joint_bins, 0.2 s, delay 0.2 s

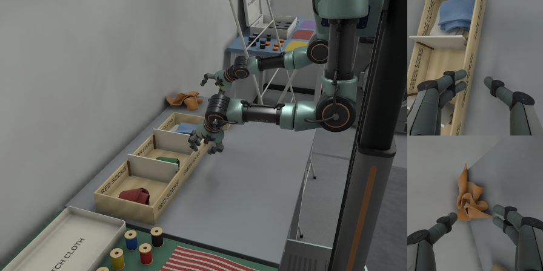R joints 0 3 76 -26 -32 -141, 566 -327 91, 71 -27 -65, -61 23 -76, 61, tips 0 -39 145, 12 38 147, -12 38 147. L joints -12 5 99 32 -67 -5, 426 170 107, 33 -41 -85, -94 -8 -33, 30, tips 0 24 146, 12 -23 147, -12 -23 147. Torso joints 940. Base. Camera 76 1242 800, 27 -83 -50, -95 -30 -1

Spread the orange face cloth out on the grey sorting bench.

139 128 104 115 139 142 127 128 128 128 128 128 128 128 128 128 128 128 128 128 128 128 60 128 128 128 128 128 128 128 128 128 128 128 128 128
